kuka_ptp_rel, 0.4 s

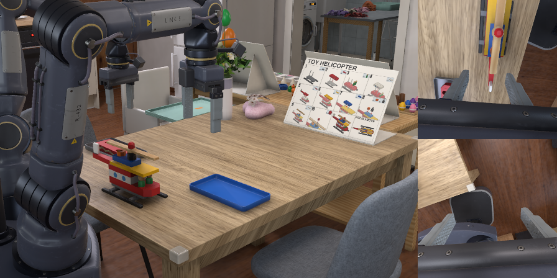R joints -24 5 -6 90 -18 91 19, 385 -203 357, 0 0 -100, 0 -100 0, 110. L joints -16 7 -24 99 -18 72 -76, 401 320 258, 0 0 -100, -96 -29 0, 60. Torso joints 465. Base. Camera -161 -1186 693, 47 82 -32, 87 -50 0

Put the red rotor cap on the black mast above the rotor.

L: PTP_REL {A1 0.81, A2 -0.07, A3 -0.42, A4 -1.09, A5 0.32, A6 0.68, A7 -1.62}
L: GRIP(82.0)
